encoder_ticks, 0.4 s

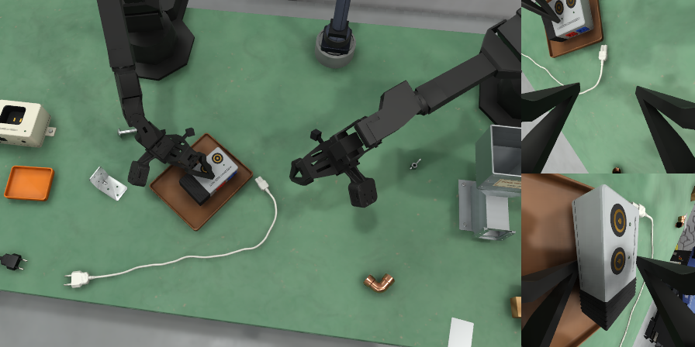R joints 16 11 128 71 37 -13, 403 -249 39, 21 65 -73, 39 63 67, 66. L joints 51 32 68 15 55 88, 395 -18 121, 11 -46 -88, -65 64 -41, 66. Camera 773 -14 1055, -36 -10 -93, -19 98 -3
2235,2169,3501,2850,2466,1897,66,2634,2408,2824,2214,2675,3048,66

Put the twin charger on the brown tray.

2198,2119,3531,2818,2500,1909,66,2634,2408,2824,2214,2675,3048,65
